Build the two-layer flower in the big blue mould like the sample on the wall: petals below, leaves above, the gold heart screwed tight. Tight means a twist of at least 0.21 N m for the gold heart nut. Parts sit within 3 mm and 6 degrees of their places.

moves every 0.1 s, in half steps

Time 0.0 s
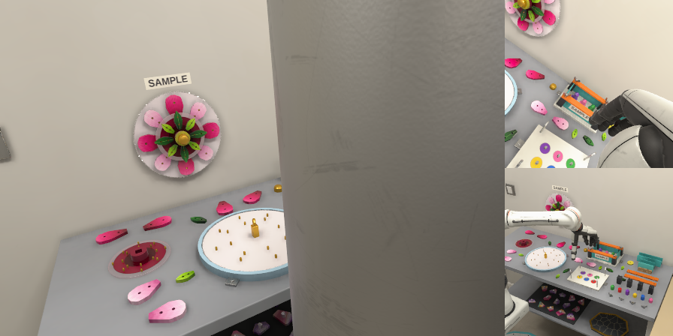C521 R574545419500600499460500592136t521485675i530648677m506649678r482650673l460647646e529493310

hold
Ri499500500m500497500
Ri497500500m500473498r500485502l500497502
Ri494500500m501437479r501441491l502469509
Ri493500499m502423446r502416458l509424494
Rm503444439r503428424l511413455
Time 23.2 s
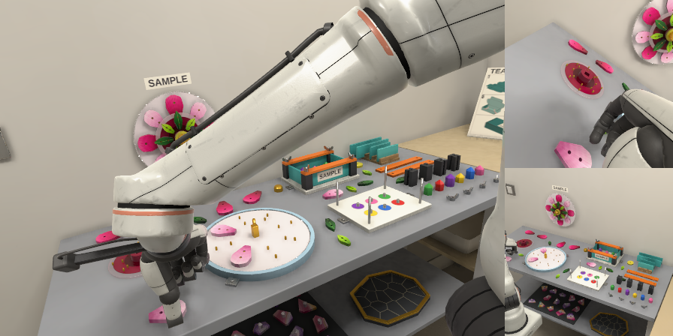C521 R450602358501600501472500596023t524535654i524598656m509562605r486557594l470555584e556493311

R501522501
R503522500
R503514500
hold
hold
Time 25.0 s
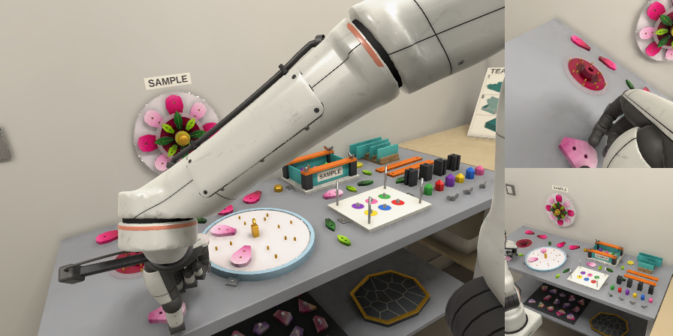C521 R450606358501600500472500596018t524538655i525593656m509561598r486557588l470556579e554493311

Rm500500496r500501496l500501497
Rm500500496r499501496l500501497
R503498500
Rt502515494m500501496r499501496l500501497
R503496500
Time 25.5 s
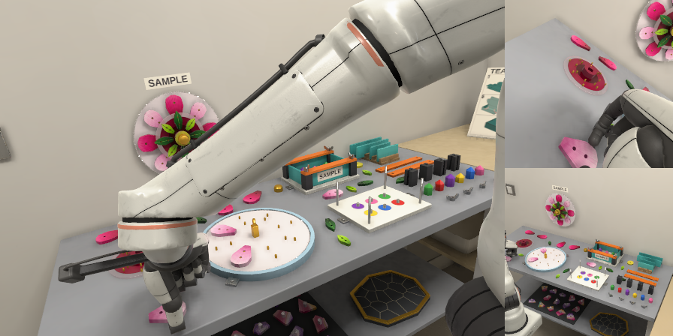C521 R450606358501600500472500596017t524539655i525594657m509562592r486558582l469558574e554493311

R508484503500502500500
R516472509500504500500m500502498r500502499l500501499
R538464525499510501500
R561462542500518500500
R581466554500524500500r500502499
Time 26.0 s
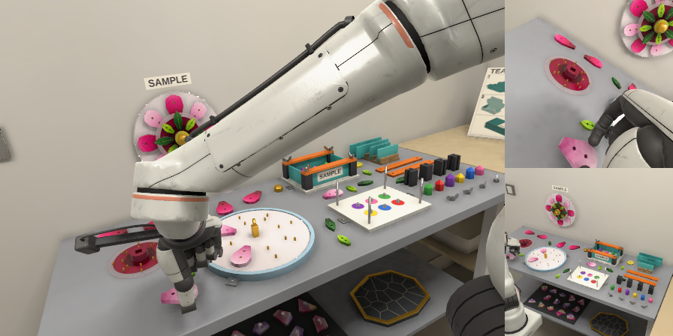C521 R458599363501600500480500598019t524539655i525593657m509564589r486560580l469559573e562493310

R590474559500526500500
R594482560500528497500
R596488562500530497500
R594492563501530499500
R597496563503530497500
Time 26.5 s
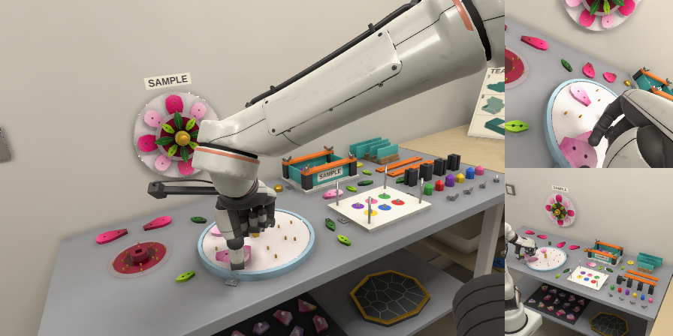C521 R482594380500600499506502600019t524539655i525593657m509564589r486561579l469559572e573494304

R596500562502530496500
R596502562502530496500
R589506557503528497500
R578512551503524497500
R556516539503516497500
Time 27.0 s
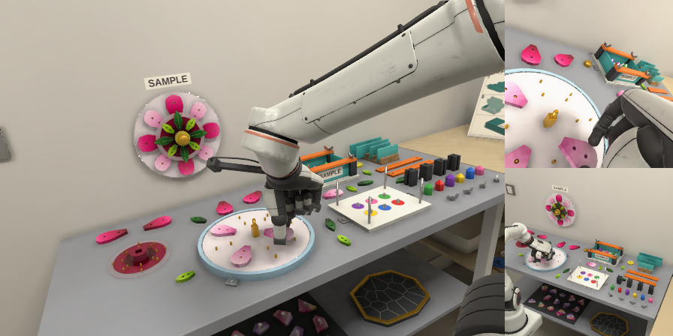C521 R506595396499600498531502595019t524539655i525593657m509564589r486561579l469559572e573494299

R534516523503508497500
R518512511502504496500
hold
hold
hold
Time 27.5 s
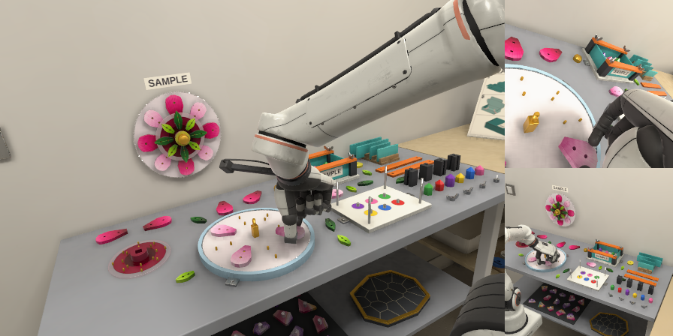C521 R511598399501600499535501594019t524539655i525593657m509564589r486561579l469559572e571494299

hold
hold
R499500501
hold
hold
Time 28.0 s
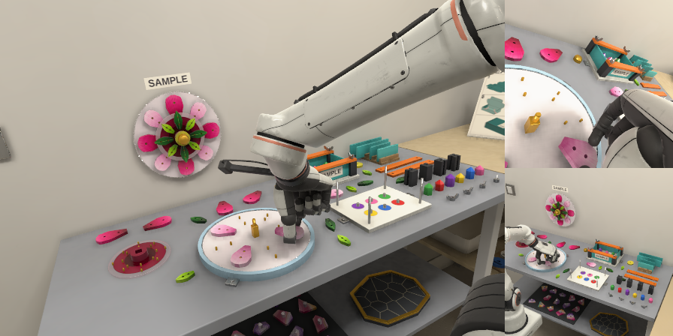C521 R511598399501600499535501594019t524539655i525593657m509564589r486561579l469559572e571494300

hold
R503504500
R503510500500498500500
R503514500
R501512499
R501512499
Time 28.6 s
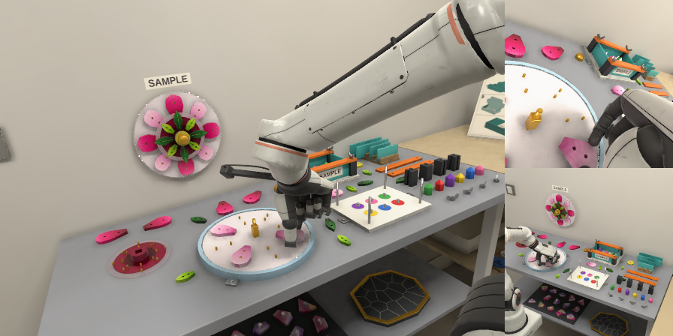C521 R511600399501600499534501594019t524539655i525593657m509564589r486561579l469559572e571494300

R500514500
hold
hold
hold
Rt501508497i501492497
R503500500t500500501i500499500
